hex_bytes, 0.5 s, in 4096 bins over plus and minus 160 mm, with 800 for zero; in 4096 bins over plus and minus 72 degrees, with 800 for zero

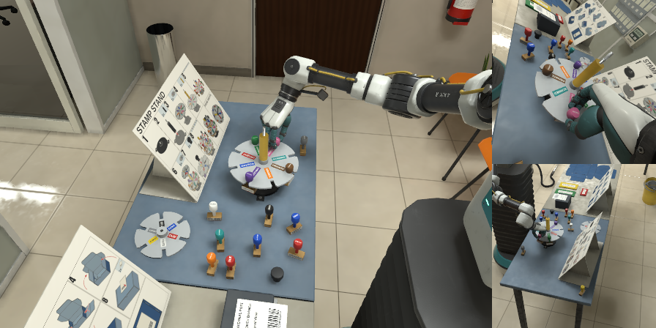R 86 774 871, -1 100 -3, -69 -3 -72, 22, tips 15 30 124, 24 66 125, 5 67 125, -10 43 55, -22 42 50. Base. Camera 888, -1 71 71, 100 1 0

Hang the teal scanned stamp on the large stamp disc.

800800800800800800B337FD7D780680080080080D8077FF8087E78618037E9841800800800
